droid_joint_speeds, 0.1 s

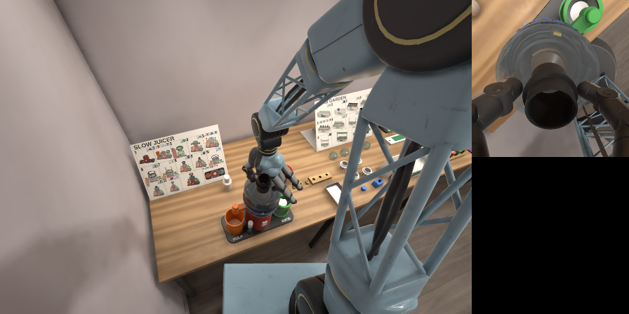R joints -13 12 2 136 -4 34 137, 464 96 313, -2 -4 -100, -48 -88 5, 64, tips 0 -45 175, 30 123 159, 0 43 178, -30 120 161. Torso joints 597. Base. Camera 17 203 984, 65 -1 -76, -1 -100 0

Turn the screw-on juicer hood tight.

[0.20, -0.01, 0.23, 0.04, -0.16, -0.08, -1.51, 0.58, 0.000, 0.000, 0.000, 0.000, 0.000, 0.000, 0.000, 0.000, 0.000, 0.000, 0.000, 0.000, 0.000, 0.000, 0.000, 0.00]
